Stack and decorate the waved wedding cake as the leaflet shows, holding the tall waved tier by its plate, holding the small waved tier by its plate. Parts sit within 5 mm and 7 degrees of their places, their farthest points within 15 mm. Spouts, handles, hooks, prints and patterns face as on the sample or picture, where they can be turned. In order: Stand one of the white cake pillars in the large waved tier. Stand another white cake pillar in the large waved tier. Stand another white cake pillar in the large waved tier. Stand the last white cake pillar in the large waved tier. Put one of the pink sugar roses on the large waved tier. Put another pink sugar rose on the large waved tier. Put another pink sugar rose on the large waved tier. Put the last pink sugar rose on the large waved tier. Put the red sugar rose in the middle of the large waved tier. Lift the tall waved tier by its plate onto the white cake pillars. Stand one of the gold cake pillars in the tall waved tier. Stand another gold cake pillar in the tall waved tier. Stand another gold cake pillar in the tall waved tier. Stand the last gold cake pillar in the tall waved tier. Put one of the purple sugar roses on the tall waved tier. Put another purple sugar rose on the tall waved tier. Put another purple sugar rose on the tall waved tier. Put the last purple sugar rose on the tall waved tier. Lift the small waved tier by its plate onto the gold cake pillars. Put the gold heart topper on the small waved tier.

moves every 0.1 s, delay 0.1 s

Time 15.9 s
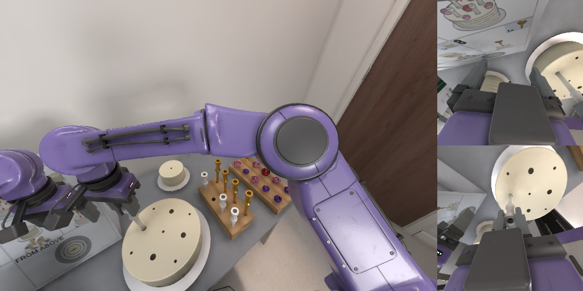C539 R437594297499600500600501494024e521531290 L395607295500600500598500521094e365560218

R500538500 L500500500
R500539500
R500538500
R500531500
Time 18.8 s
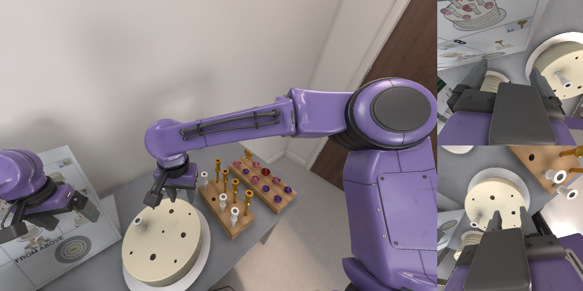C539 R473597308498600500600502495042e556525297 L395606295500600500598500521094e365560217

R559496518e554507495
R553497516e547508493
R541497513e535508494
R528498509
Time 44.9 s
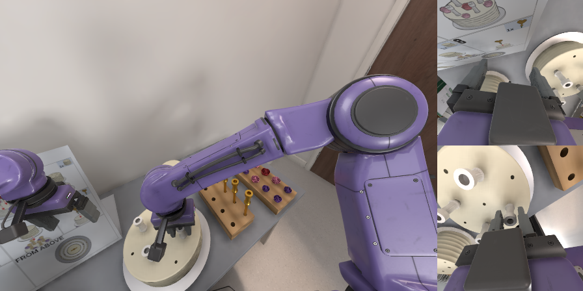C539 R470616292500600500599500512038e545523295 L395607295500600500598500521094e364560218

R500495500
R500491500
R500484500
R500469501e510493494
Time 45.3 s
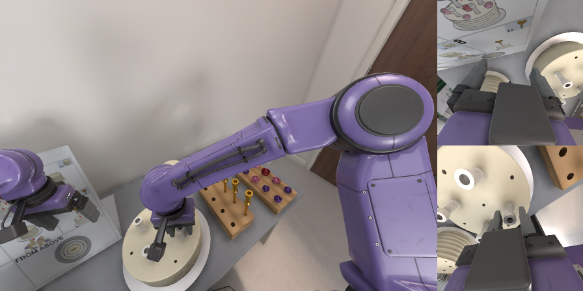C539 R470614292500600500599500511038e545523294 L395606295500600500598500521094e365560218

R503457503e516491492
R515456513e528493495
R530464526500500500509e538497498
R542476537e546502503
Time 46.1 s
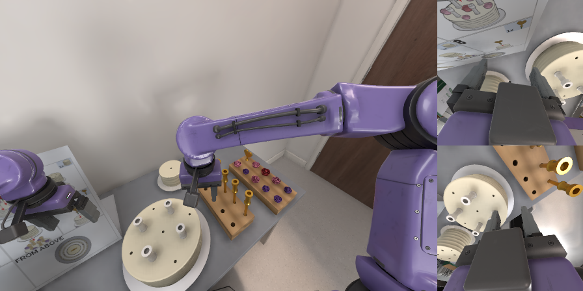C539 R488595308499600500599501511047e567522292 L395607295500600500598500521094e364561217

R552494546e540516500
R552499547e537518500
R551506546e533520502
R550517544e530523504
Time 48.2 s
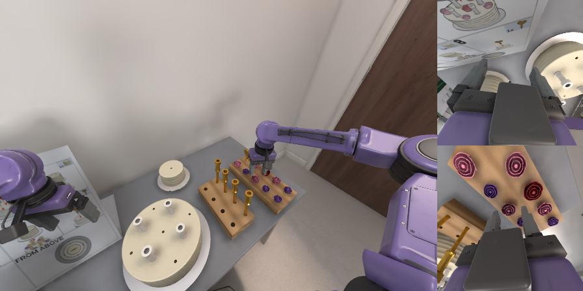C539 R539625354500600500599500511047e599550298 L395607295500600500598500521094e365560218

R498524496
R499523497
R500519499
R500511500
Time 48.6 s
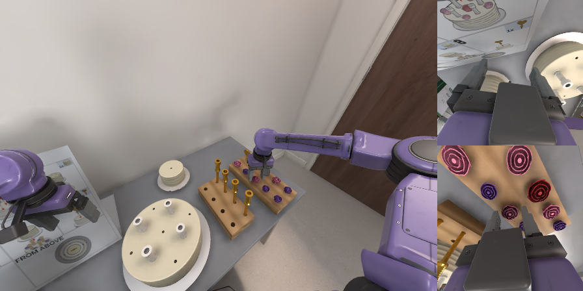C539 R539631353500600500599500511047e598552300 L395607295500600500598500521094e365560218

R500505500
hold
hold
R500500500500499500484
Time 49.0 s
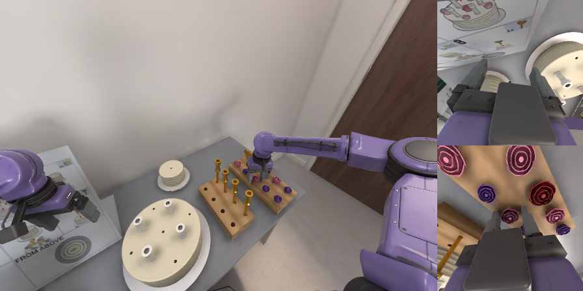C539 R538635353500600500599500511047e598553300 L395607295500600500598500521094e365560218

hold
hold
hold
hold
hold
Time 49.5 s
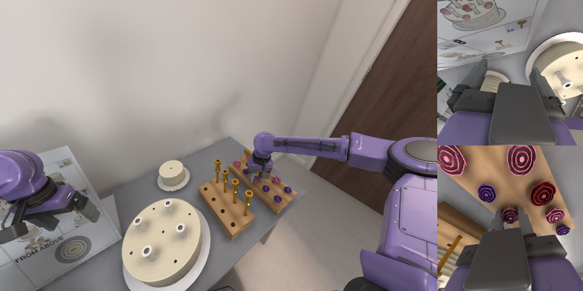C539 R538635353500600500599500512033e598553300 L395607295500600500598500521094e364560218

Re502505500
Re505511500
Re507517501
Re509522501
Re508523501
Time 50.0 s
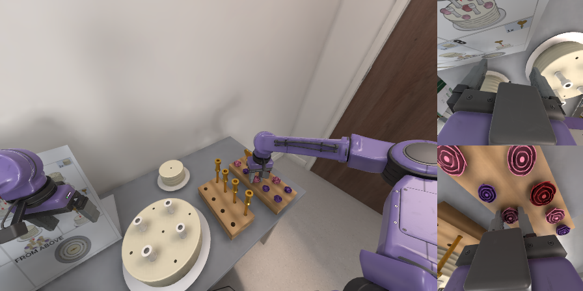C539 R538635353500600500599500512033e599556300 L395606295500600500598500521094e365560218

R500495500
R500488500
R499472499e502495497
R498457498e502488495
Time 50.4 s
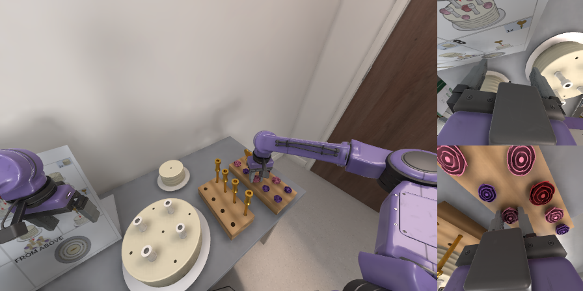C539 R538633353500600500599500512033e601561300 L395606295500600500598500521094e364560217

R489447492e498480495
R478445484e492474497
R466447476e486472500
R460449472e481471502
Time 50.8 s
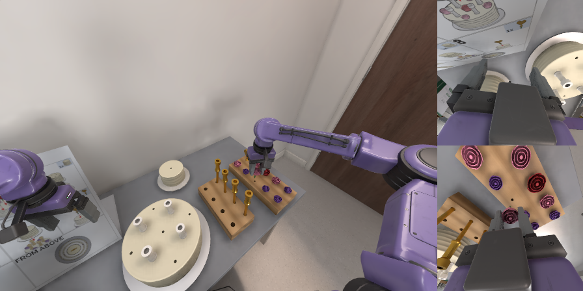C539 R537620351500600500599500512033e601556299 L395607295500600500598500521094e364560218

R457451470e478470502
R457453470e475469501
R456454469e472467499
R455455469e470468498
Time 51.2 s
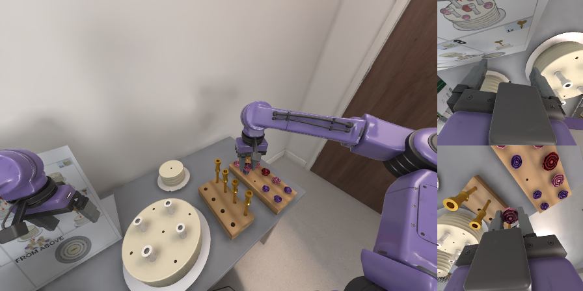C539 R523603342500600500599500512033e594545299 L395607295500600500598500521094e365560218

R452465466e467471499
R448479464e464476501
R445495461e461481504
R443505460e458485505
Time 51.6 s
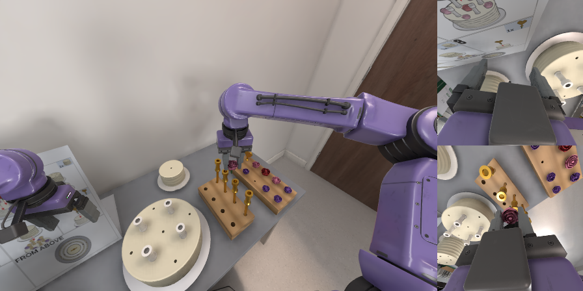C539 R505588330500600500599500512033e583535299 L395606295500600500598500521094e365560218

R443511459e455488506
R443514459e452490504
R443515460e450492503
R442514460e447494500
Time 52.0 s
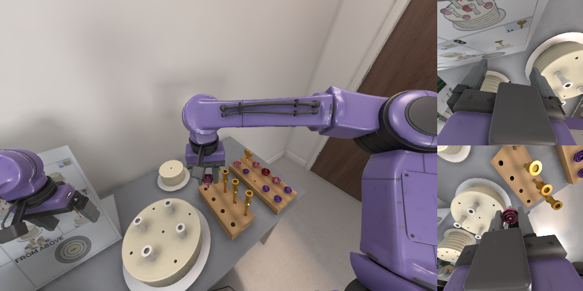C539 R486590316501600500599499512033e568530300 L395607295500600500598500521094e365560218

R442514460e445496498
R442514460e444499494
R442514460e443501491
R442514460e442504488
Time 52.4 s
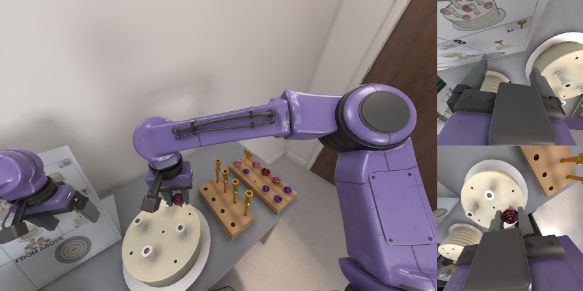C539 R467595302501600500599499512033e549528299 L395607295500600500598500521094e365560218

R442514460e442507485
R443514460e443514485
R448517464e449517486
R458522471e457518488
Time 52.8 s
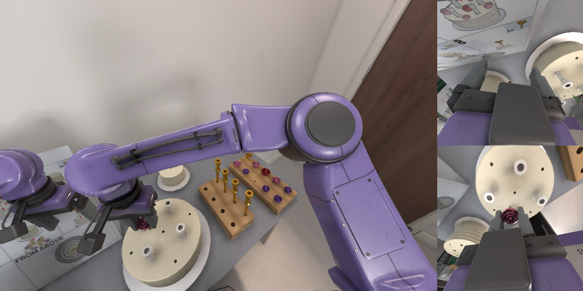C539 R447600289501600500599499512033e529530295 L395607295500600500598500521094e365560218

R472525481e471515493
R485524491e484515501
R494517498e494512505
Re499508505
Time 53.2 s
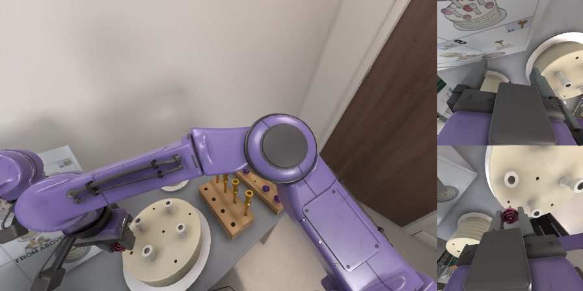C539 R436608280501600500599499512033e517536292 L395607295500600500598500521094e365560218

R500503501
hold
hold
R501503500
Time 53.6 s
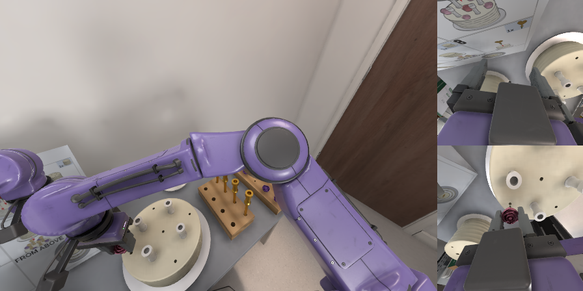C539 R435610281500600500599500512033e516537293 L395606295500600500598500521094e365560218

R501507499
R501512499500501500500
R500515499
R500516500
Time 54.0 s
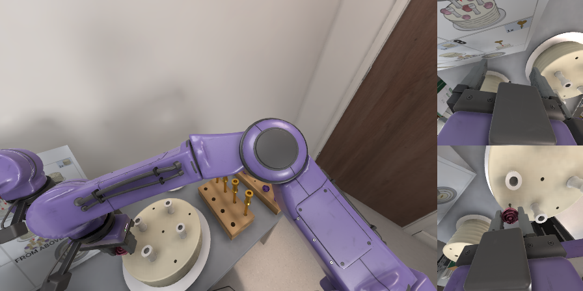C539 R435612280500600500599500511033e516538293 L395606295500600500598500521094e365560218

R501516500
R501516500
R501516500e498508505
R500515500
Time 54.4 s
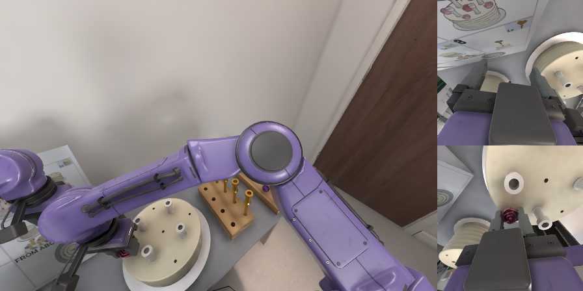C539 R435617280500600500599500511033e515539293 L395606295500600500598500521094e365560218

R500512500
R500508500
hold
hold
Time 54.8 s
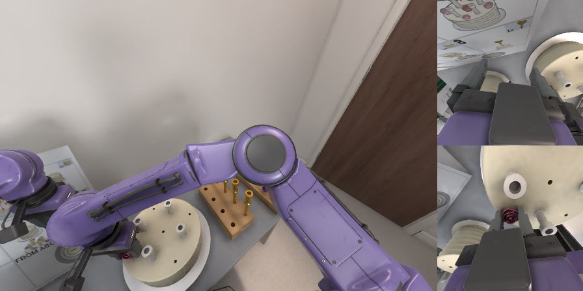C539 R435621280500600500599500511033e514542294 L395607295500600500598500521094e365560218

R501501500500500500512
R500500500
R500499500
R500497500
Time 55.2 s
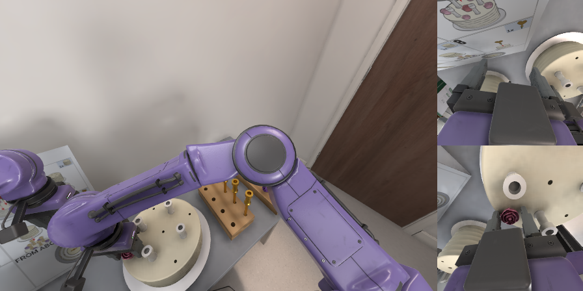C539 R435621280500600500599500511045e514542294 L395607295500600500598500521094e365560218

R500492500
R500484500
R500468500
R503455502e511484496
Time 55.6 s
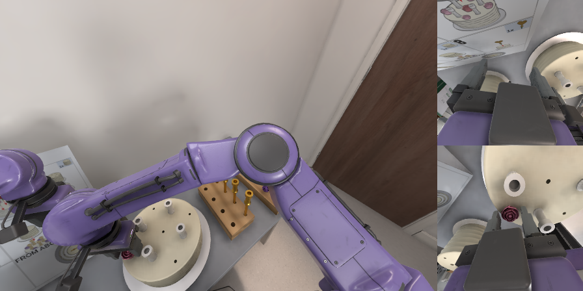C539 R435618280500600500599500511045e515540294 L395607295500600500598500521094e365560217

R512453513e520483502
R524460526500501500500e531485510
R536473540500502500500e540489517
R543484548500503500500e545493520
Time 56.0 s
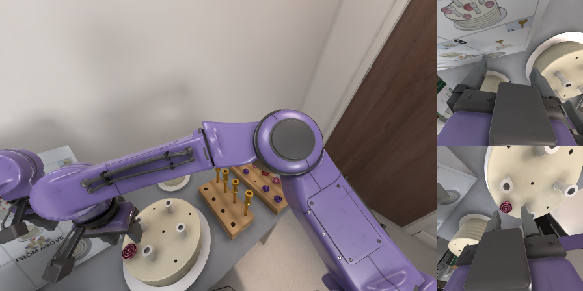C539 R440603286500600500599500511045e521535294 L395607295500600500598500521094e365560218

R546491552e547497521
R547493553500502499500e547500519
R547494553500503499500e546502516
R547494552e544504513
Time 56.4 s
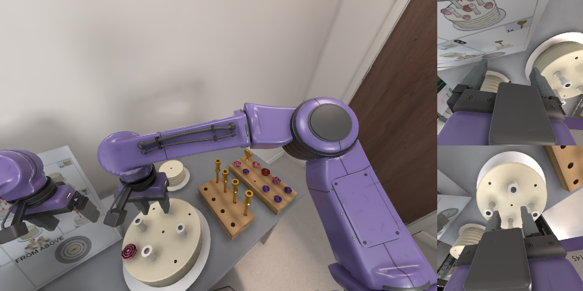C539 R453600300499600500600501508045e537533301 L395607295500600500598500521094e365561217

R547494553500503499500e543505511
R547494553500503499500e541507509
R547494553500503499500e538508507
R547494552500503499500e536508505
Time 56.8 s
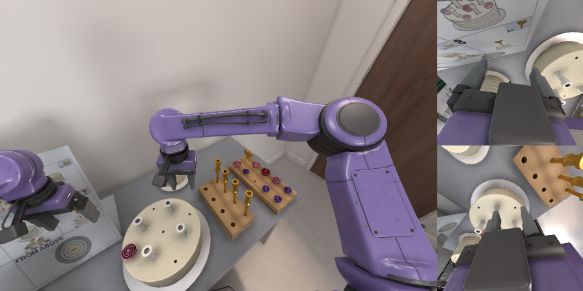C539 R471597321500600500600500504045e552535305 L395607295500600500598500521094e365560217

R547494552500503500500e533509504
R547495552e530510503
R547497553500503500500e527511503
R547499553e523512503
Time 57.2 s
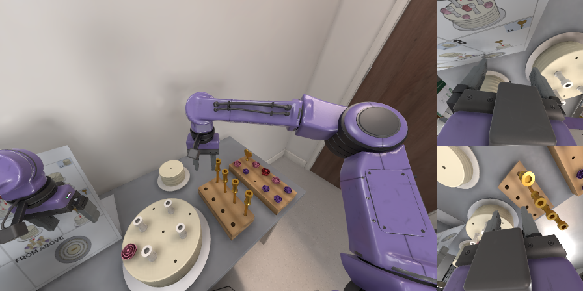C539 R487595338499600500600501501045e564538307 L395607295500600500598500521094e364560218

R546504552501503499500e520514504
R545512550501503499500e517518506
R542525547
R539536543500502500500
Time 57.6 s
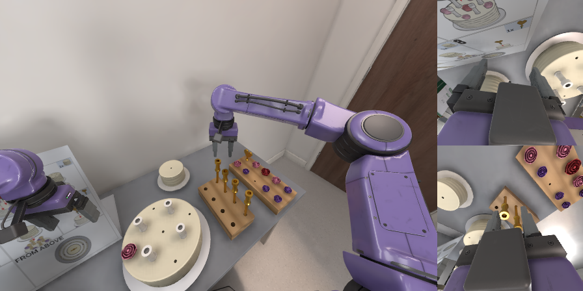C539 R502597356500600500600500498045e571543308 L395607295500600500598500521094e365560218

R535545539500502500500
R531549536e508529509
R529550533501502499500e505529509
R526547529e503527508
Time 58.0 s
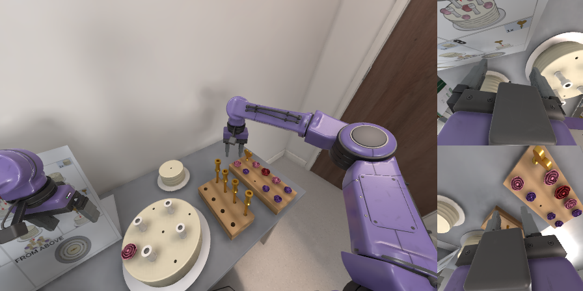C539 R513610368500600499600500496045e575551311 L395607295500600500598500521094e364560217

R520537522501501500500e502521506
R513526515e501515504
R506514507
R502506503
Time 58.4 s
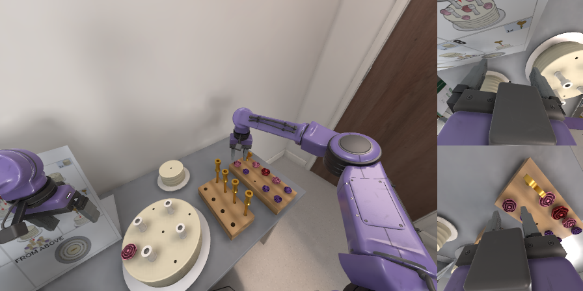C539 R521624377500600500600500495045e575559314 L395607295500600500598500521094e364560217

hold
hold
R498505499500501500500
R497511499
R497519499
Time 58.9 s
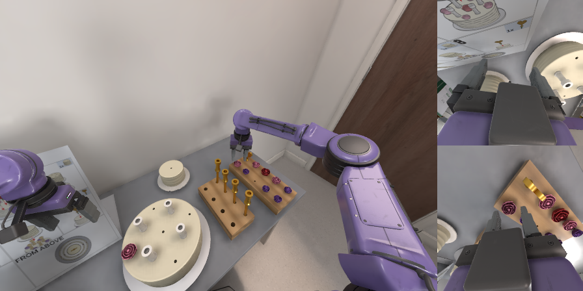C539 R521625377500600500600500494045e576560314 L395607295500600500598500521094e365560218

R498523499
R499522499
R499517499
R500510500
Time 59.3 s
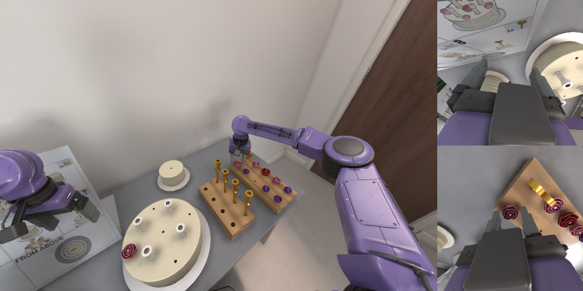C539 R520632377500600500600500494045e575563315 L395607295500600500598500521094e365560217

R500505500
hold
hold
R500500500500500500486
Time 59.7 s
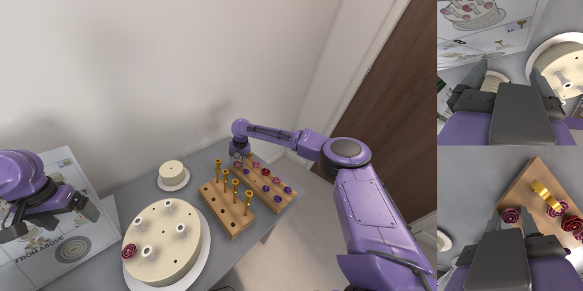C539 R520635377500600500600500494045e575564315 L395607295500600500598500521094e365560218

hold
hold
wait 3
R500498500
R500493500
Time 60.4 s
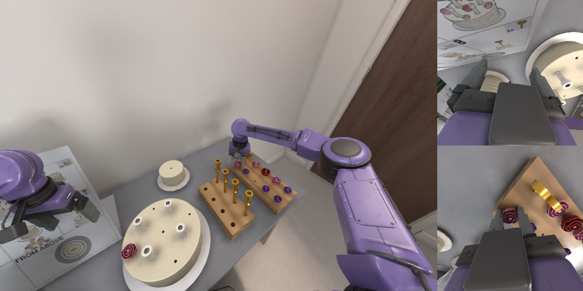C539 R520635377500600500600500494033e575564315 L395607295500600500598500521094e365560218

R500484500e502495498
R499468499e502489497
R498453495e503482495
R492445484e505474492
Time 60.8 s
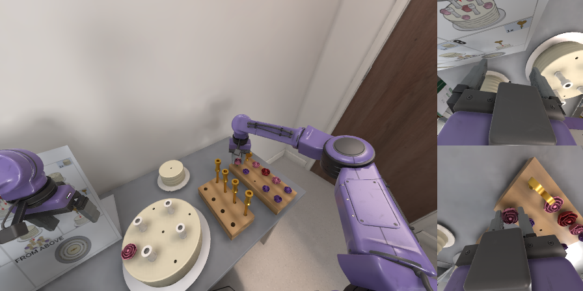C539 R520628377500600500600500494033e575562314 L395607295500600500598500521094e364560217

R485444471e507471489
R479447461e506469488
R477450456e505469486
R476452453e502470486
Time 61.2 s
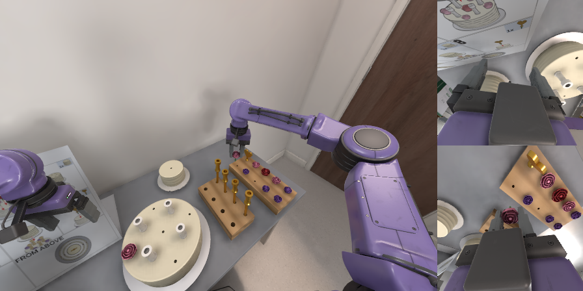C539 R515610367500600501600500494033e577553311 L395607295500600500598500521094e365560218

R475453452e499470486
R474454451e497470485
R474456450e494470485
R472468446e493474486
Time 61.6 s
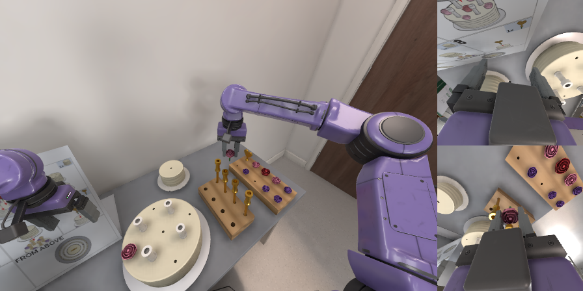C539 R507594351500600501600500494033e578543306 L395607295500600500598500521094e365560218

R469481442e492478488
R467495438e490482490
R467503437e488484492
R467507437e484485493
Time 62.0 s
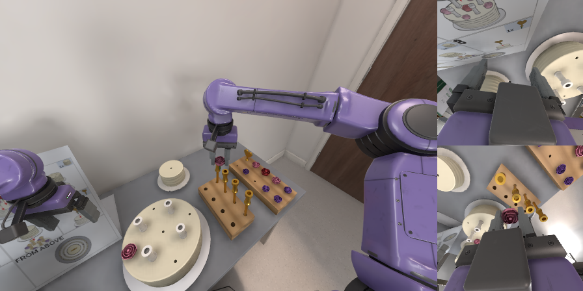C539 R498587335500600501600500494033e575534302 L395607295500600500598500521094e365560218

R467508437e480485494
R466509436e476485493
R466509436e473485493
R466510436e469486492
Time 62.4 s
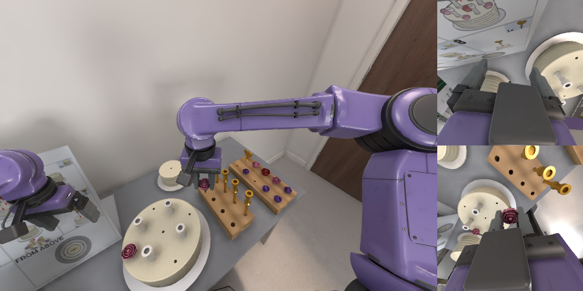C539 R486590313500600501600500494033e569529299 L395607295500600500598500521094e364560218

R467510437e466486491
R468517439e463489491
R470524442e461493492
R474535450e461499496
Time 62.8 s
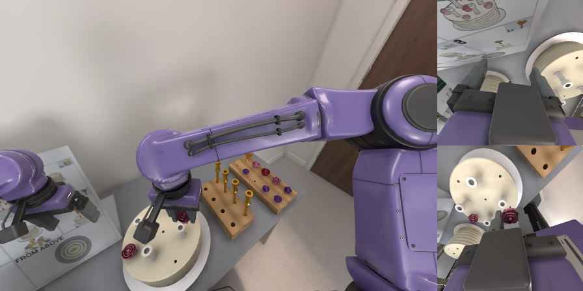C539 R474594290501600501600499494033e558524296 L395607295500600500598500521094e365560218

R479541460e463503499
R486539474e471506502
R492530485e481506503
R497517494e491505503
